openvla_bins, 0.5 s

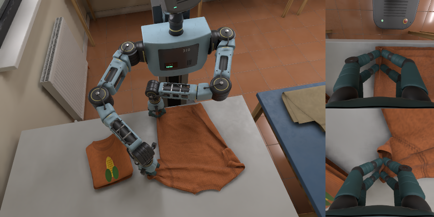R -61 288 923, 6 53 85, 93 27 -24, 0, tips 18 0 129, 19 11 134, -19 8 133, -19 -6 132. L -30 27 1098, 7 53 84, 99 -17 2, 0, tips 19 10 128, 19 -6 127, -19 -8 128, -19 8 128. Base. Camera 1753, -6 -53 -84

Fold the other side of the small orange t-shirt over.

128 128 128 128 128 128 0 128 128 128 128 128 128 128 128 128 128 128 128 130 128 127 128 128 128 0 128 128 128 128 128 128 128 128 129 128 129 129 128 128 128
